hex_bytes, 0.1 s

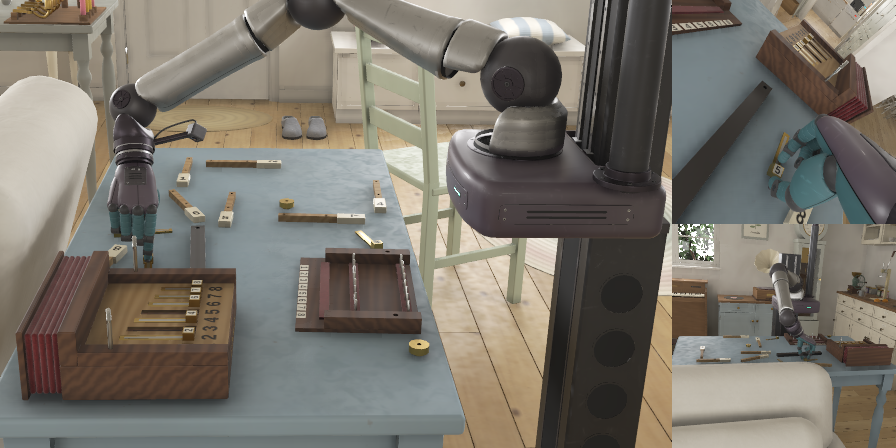R -287 629 1485, 1 100 -3, 16 -3 -99, 9, tips 15 29 124, 16 64 125, 6 43 74, -10 41 66, -22 39 60. Base. Camera 1431, 1 36 93, 100 -2 0

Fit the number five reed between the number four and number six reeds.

7F480480A800800800F0B8008008008007ED801800800800800800800800800800800800800
